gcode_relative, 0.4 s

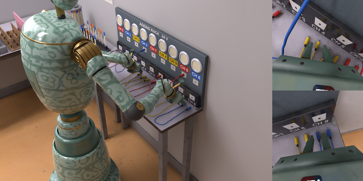R 526 -358 38, 64 -4 -77, -6 -100 0, 26. L 520 53 39, 59 26 -76, 39 -92 -1, 32. Base. Camera -422 -1339 1149, 44 67 -60, 81 -58 -5

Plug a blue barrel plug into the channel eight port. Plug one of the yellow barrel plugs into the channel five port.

T1 G91 G1 X5.7 Y0.4 Z-18.9 A0.0 B0.0 C1.5 S26.5
T2 G91 G1 X8.7 Y3.6 Z-19.3
